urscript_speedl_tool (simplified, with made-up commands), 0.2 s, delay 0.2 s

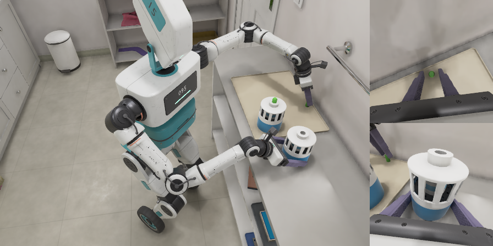R 413 940 704, 83 50 24, 27 0 -96, 107. L 555 919 1006, 37 93 -5, -14 0 -99, 43. Base. Camera 964, -4 72 69, 100 5 0

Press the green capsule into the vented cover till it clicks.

right: speedl(in_tool([0.000, 0.000, 0.000, 0.00, 0.00, 0.00]), a=5)
right: rq_move(60)
left: speedl(in_tool([0.000, 0.001, 0.003, 0.00, 0.00, 0.00]), a=5)
left: rq_move(236)
set_base([0.000, 0.000, 0.00])
